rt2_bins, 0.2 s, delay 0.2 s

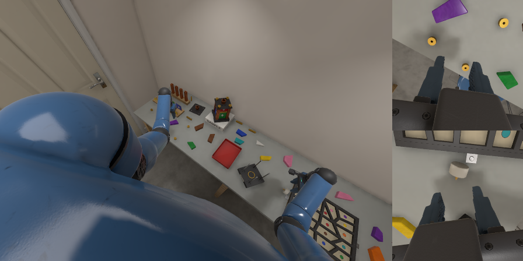R 519 -381 119, -1 0 -100, -99 -14 1, 43. L 550 528 185, 5 1 -100, 24 -97 0, 38. Base. Camera 92 37 945, 48 28 -83, 51 -86 0

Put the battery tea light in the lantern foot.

0 126 128 120 127 127 101 111 128 128 128 128 128 128 151 128 128 128
